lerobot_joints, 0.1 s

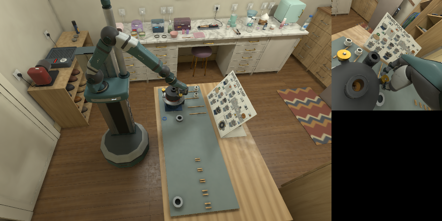R joints -78 27 104 11 0, 171 582 1071, 0 0 -100, 21 98 0, 5, tips 5 32 125, 25 60 126, 6 45 70. Torso joints 720. Base. Camera 985 396 1921, -62 6 -78, 10 99 0
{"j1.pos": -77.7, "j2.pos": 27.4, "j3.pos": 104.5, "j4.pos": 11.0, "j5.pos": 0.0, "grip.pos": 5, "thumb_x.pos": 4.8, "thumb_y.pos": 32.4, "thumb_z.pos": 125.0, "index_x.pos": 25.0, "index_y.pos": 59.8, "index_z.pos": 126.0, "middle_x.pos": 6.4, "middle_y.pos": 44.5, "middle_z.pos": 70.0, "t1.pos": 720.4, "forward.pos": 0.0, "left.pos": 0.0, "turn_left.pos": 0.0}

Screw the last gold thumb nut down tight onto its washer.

{"j1.pos": -77.5, "j2.pos": 27.6, "j3.pos": 104.4, "j4.pos": 11.0, "j5.pos": -0.1, "grip.pos": 0, "thumb_x.pos": 17.8, "thumb_y.pos": 45.0, "thumb_z.pos": 120.4, "index_x.pos": 19.8, "index_y.pos": 49.5, "index_z.pos": 121.6, "middle_x.pos": 6.4, "middle_y.pos": 44.6, "middle_z.pos": 69.8, "t1.pos": 720.4, "forward.pos": 0.0, "left.pos": 0.0, "turn_left.pos": 0.0}
